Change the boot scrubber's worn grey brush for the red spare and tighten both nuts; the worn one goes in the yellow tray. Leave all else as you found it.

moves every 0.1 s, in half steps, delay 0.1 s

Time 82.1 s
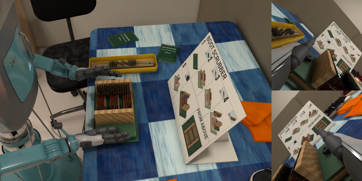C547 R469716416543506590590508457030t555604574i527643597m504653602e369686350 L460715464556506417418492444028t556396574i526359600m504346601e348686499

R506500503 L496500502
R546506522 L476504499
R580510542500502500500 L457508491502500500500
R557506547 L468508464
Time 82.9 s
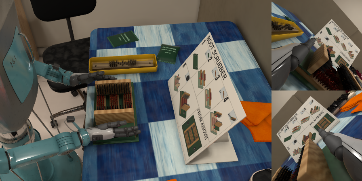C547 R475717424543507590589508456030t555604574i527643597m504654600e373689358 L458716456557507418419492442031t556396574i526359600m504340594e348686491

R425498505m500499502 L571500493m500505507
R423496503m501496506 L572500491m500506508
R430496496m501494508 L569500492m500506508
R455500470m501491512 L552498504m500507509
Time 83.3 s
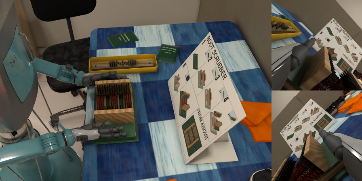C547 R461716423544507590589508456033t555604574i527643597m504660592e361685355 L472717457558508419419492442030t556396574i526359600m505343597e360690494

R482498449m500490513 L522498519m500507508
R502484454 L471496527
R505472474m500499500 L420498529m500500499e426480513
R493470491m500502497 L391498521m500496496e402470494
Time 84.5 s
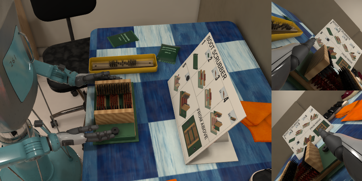C547 R454709413543507590590508456030t555604574i527643597m504653602e355680347 L465717457558507419419492441032t556396574i526359600m504340593e353688492

L574498491m500508510
L554498501m500509511
L526496517
L470482529m501506505
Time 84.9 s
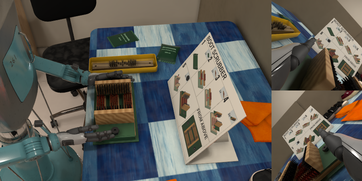C547 R455709413543507590589508456030t555604574i527643597m504653602e355680347 L476717458557507418419492442028t556396574i526359600m504348604e363690496

L417468534m501501501
L392468525m500497497
L400474514m500495496
L427482505m500497497e429468487
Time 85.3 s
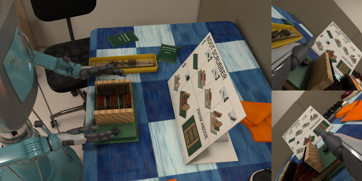C547 R454709413543506590590508456030t555604574i527643597m504653602e355680347 L460711464556507417418492444027t556396574i526359600m504348604e344684503

L455488505e455480487
L480494502m500499498e481490494
Lm500498498e496498500
Lm500497497
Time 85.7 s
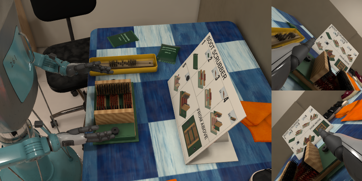C547 R455709413543507590590508456030t555604574i527643597m504653602e355680347 L451709465556507417418492444027t556396574i526359600m504348605e338681501

L500502500
Lm500498497
hold
hold
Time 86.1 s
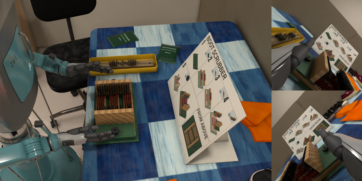C547 R455709413543506590590508456030t555604574i527643597m504653602e355680347 L451709465556507417418492444028t556396574i526359600m504348604e338681501

R502500500 Lm500499498
hold
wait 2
Lt503502501i500499499
Lt519519511i500507507m500501501
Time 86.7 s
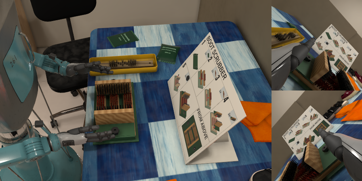C547 R455709413543506590590508456030t555604574i527643597m504653602e355680347 L451709465556507417418492444027t556396574i526358600m504349606e338681501

Lt521548530i499519516m501514511
Lt499575544i498529521m502534518
Lt456589539i498527517m502538515
Lt442570521m501524507
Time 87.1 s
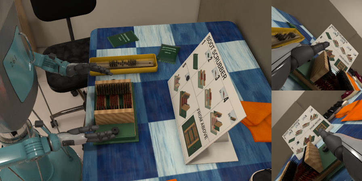C547 R455709413543506590590508456030t555604574i527643597m504653602e355680347 L451709465556507417418492444061t571455612i525381618m506375622e338681501

Lt459542503m500512501
Lt483519497
Lt491507498
Rt502499501i500499501
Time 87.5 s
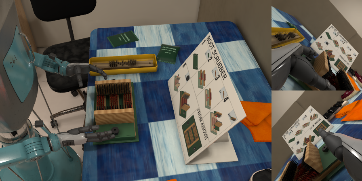C547 R455709413543506590590508456030t555604574i527643597m504653602e355680347 L451709465556507417418492444096t520511624i524394624m506394625e338681501

Rt517483510i499492509m500495505
Rt522455528i499483516m501481515
Rt503428542i498469523m502469520
Rt461412540i498476516m502462516
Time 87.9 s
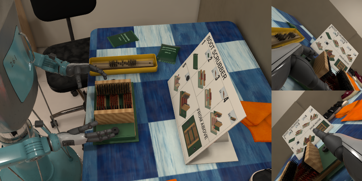C547 R455709413543507590590508456045t576576592i526631610m505640613e355680347 L451709465556507417418492444096t515512623i524394624m506394625e338681501

Rt444430524i499483510m501472509
Rt453457505i499491504
Rt477478497m500495501
Rt490490497m500499500
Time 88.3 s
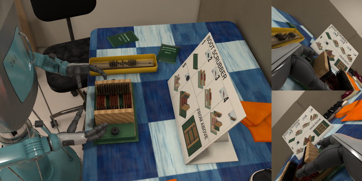C547 R455709413543506590590508456096t522495625i524607624m506607626e355680347 L451709465556507417418492444096t515512623i524394624m506394625e338681501

R500498500498500502500t496503500i500497501m500496500 L500498502502500500500t500493501i500508501m500504500
R503496494490496503500t498512501i500492501m500491500 L501496506510502503500t500487501i500514501m500510500
R505496489479494504500t499515501i500489501m500489500 L503496510521506507500t500485501i500515501m500513500
R510494483467492506500t499512500i500493499m500489500 L508494517533510512500t500488500i500513500m500513500
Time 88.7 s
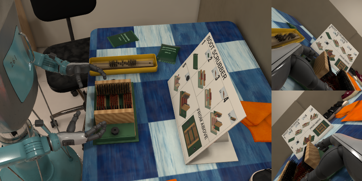C547 R455709412542512590590507457086t516498625i523597627m506600626e354679346 L451709465555512417417493444084t515502624i524405625m506401625e339680508

R512492481459488509500t499510500i501496498m500489500 L510490519539512515500t500488500i500513500m500513500
R514490482455486509500t500512500i501494499m500489500 L510490521542512515500t500487500i500512500m500512500
R514492482455488509500t500512500i500489500m500488500e511502491 L512490522542512515500t500487500i500511500m500512500
R516492484455488509500t500510500i500489500m500488500e521506492 L514492520542512515500i500505500m500511500
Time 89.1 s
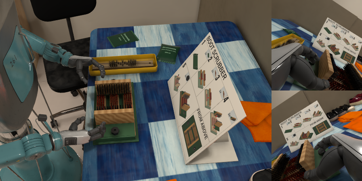C547 R457708408533541585593501464060t515513625i524588626m506586626e355679345 L453708469545541421413500451052t515487625i524421625m506417625e354673538

R518494486455488509500t500502500i500489500m500493500e533512494 L516494516544512515500t500498500i500504500m500505500
R521496492455488509500t500502500i500495500m500494500e545516497 L519496512544512515500t500498500m500504500
R525496497455488509500t500502500i500495500 L521498509544512515500i500502500m500501500
R528498501455488509500t500502499i500498499m500498499 L526500503544512515500m500502500
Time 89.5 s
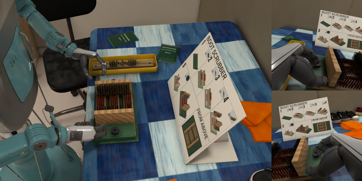C547 R461708406522569569596496473043t515518625i524577626m506575626e364682345 L456708473533568435409505459040t515481625i524426625m506426625e373666550

R530500506454488511500t501507499i500495500m500496499 L530500500544512517500t500497500i500502500
R531502508456488511500t500501500i500498500m500499500 L535500496542512517500t500499500i501500500
R535502512457488509500t500499500 L537502492542512515500i500499500
R535504514455486509500i500501500 L537502490544512515500t500501500i500499500
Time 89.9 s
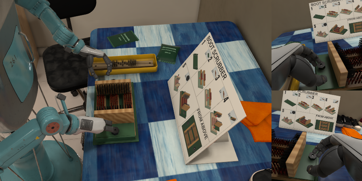C547 R467709406512589545598495483035t515522624i524573625m506572625e381687349 L462709474519589458405505468036t515479625i524427625m506427625e390669546

R535504514455486509500 L537502490544512517500
R535504512457488509500 L535502492542512517500
R533502514459490509500 L533504492539512515500
R525502511467492508500 L527504493531508510500
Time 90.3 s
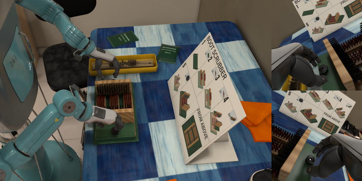C547 R474710407503599514600498493038t515520624i524573625m506573625e399688357 L469710473505599487402502478038t515480625i524427625m506427625e406671536

R515502508479494506500 L519502496521506507500
R506500503490496501500
R502500500
R500500500500500500500 L500500500500500500500
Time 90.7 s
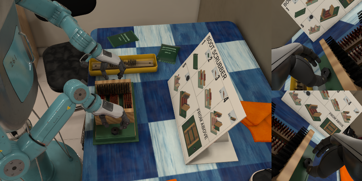C547 R477711408500600500600500497038t515520624i524573625m506573625e404687359 L472711473500600500402500482038t515480625i524427625m506427625e411671532

hold
hold
R500512500500504500500 L500506500500486500500
R498524500500506500500 L500510500500470500500
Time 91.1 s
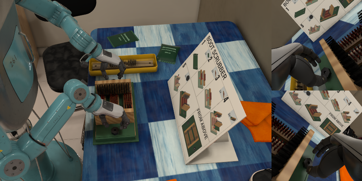C547 R477711408500600500600500496038t515520624i524573625m506573625e404687360 L472711473500600500402500479038t515480625i524427625m506427625e411672531

R498532500500506500500 L500518498500462500500e506520464
R500530500 L500522498500462500500
R500526502 L500532500500474500500
R500520502 L500536500
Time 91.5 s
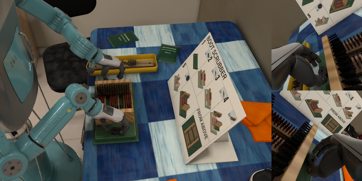C547 R477718408500600500600500494038t515520624i524573625m506573625e402688360 L472716473500600500411500455038t515480625i524427625m506427625e411676524

R500512500 L500524500
L500508500
hold
hold
Rt500502500i500497500m500497500 Lt500497500i500503500m500502500
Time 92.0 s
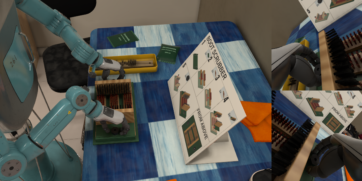C547 R477719408500600500600500493038t515520624i524573625m506573625e401688360 L472719473500600500411500455038t515480625i524427625m506427625e410677523

Rt500504500i500495500m500495500 Lt500495500i500505500m500504500
Rt500504500i500495500m500495500 Lt500495500m500504500
Rt500504500i500495500m500495500 Lt500495500i500505500m500504500
Rt500503500i500495500m500495500 Lt500495500i500505500m500504500
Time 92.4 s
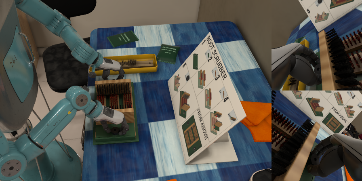C547 R477719408500600500600500494028t515525624i524568626m506567625e401688360 L472719473500600500411500455027t516474625i524432625m506431625e410677523

Rt500503500i500495500m500495500 Lt500495500i500505500m500504500
Rt500503500i500494500m500499500 Lt499500500i500505500m500504500
Rt500504500i500499499 Li500501500m500504500
Rt500506499i499496499m500495498 Lt500492498i499503499m500502499
Rt502519494i498490496m499488495 Lt502477493i498509497m500507497
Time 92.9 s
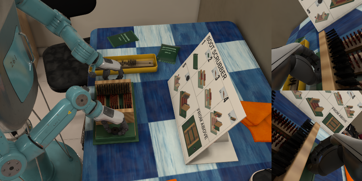C547 R477719408500600500600500493022t515528624i524564625m506564626e401688360 L472719473500600500411500455021t515473625i524436625m506436625e410677524

Rt503531487i497483494m499483492 Lt504465486i498515494m499513493
Rt504533486i497482493m499482492 Lt504464484i498517493m499515493
R500500500500504500500i497482493m499482492 L500500500500504500500i497517493
R500498500500520500500e502502516 L502500500500520500500
R500500500500536500500t504532486m500482492e509502525 L502500502500536500500
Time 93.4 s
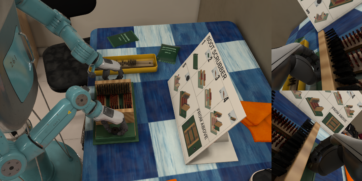C547 R477719408500600501599500488019t515530624i524563625m504563625e401689361 L472719473500600500408500460018t516470624i524437625m505436624e410676525

R500500500500546500500e521498523 L502498502500544500500i498518494
R500500500500548502500e530496522 L502500500500548500500
R500500500500548502500 L502500498500550500500
R498500498500548500500 L500498498498550500500t497466485i497519493
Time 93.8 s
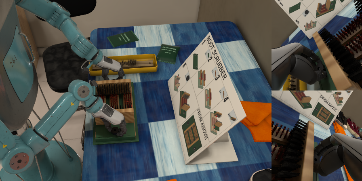C547 R477719409500600501590500456019t512529624i524562625m506564626e406688367 L472719473500600501400500492017t522470624i524436625m505439624e409671534

R498500498500548500500e508500549 L500498496498550500500
R498500498498546502500 L500500496500546500500t493466485m501510495
R498500498498530502500t510533486i497483494m499480491 L500498496500530500500
hold
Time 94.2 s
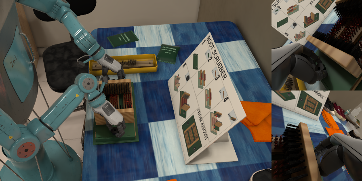C547 R478719409500600500573500432019t509530623i524561625m506565626e407688376 L472719474500600500402500521017t523470624i524436625m506439624e409666540

Lt491465485
R496500498t513533486i497484494m499480490
Rt510526491i498488496m499484493 Lt497474490i498515495m500507497
Rt503509498i499496499m500494498 Lt497491498i499505499m500503499
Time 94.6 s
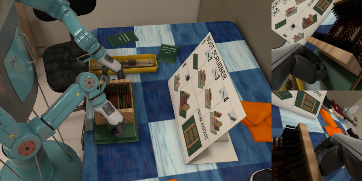C547 R478719409500600500573500431019t510529624i525561625m506565626e407688376 L472719474500600501402500521018t524470624i524436625m506439624e409666540

Rt499500500i499500500m500501500 Lt500501500i500499500m500499500
Rt500499500i499501500 Lt499501500i500499500
Rt500498500i500502500m500501500 Lt499501500i500498500m500498500
Rt501498500i500502500m500501500 L498500496t499501500i500498500m500497500
Rt501495499i500505499m500505499 Lt498505500i500495500m500494500
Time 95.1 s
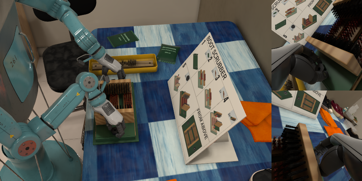C547 R477719408500600500572500431024t509527624i524564626m507567626e407688377 L473719473500600500403500522023t524473625i524433626m506437624e409666540

Rt503493500i499510499m500508499 Lt494509500i500493500m501489501
Rt504494500i499510499m500505499 Lt493506500i500495500m501488501
Rt504497501i499505500 Lm500495501
Rt503499501 Lt497500500
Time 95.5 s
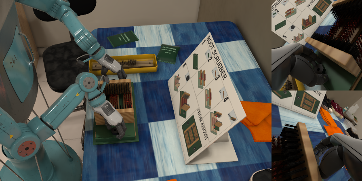C547 R477719408500600500572500431038t512521624i524574625m507574625e407688376 L472719473500600500403500523039t518480625i524427626m507425625e409666540

Rt503499501i500499501 Lm500502500
R500496502 L500498502t499499500
R500480500500496500500t503500500 L500488500
R500464502500490500500 L500476500500498500500
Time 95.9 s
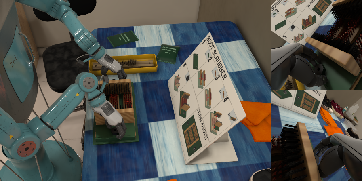C547 R477718408500600500573500432039t515520625i523574626m507574625e407688376 L472718473500600500403500523038t516480625i524427626m506427625e409666541

R500468500500472500500t501500500 L500472500500488500500t499500500e508494499
R500484500500454500500t499500500 L500476500500476500500e507502491
R500492498500446500500 L500482498500468500500e506512481
R498494500500444500500 L498488498500464500500
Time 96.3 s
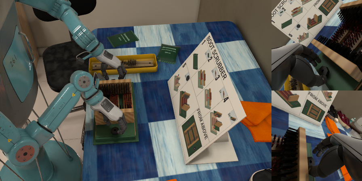C547 R477713408500600500590500455039t516520624i523574626m507574625e408688368 L472713473500600500400500508038t515480625i524427626m506427625e410666539

R498492502500446500500 L500490500500466500500
R500492500500448500500 L500492500500470500500
R500494500502460500500 L500494500500476500500
R500496500502472500500 L500498500502484500500
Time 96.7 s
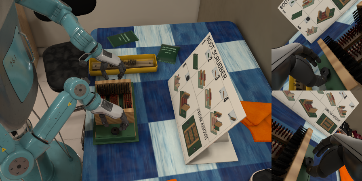C547 R477712408500600500600500490039t516520624i523574626m507574625e408686357 L472711473500600499401500485038t515480625i524427626m506427625e411670534

R500498500500486500500e507494479
R500498498500496500500 L500500500500498500500
hold
hold
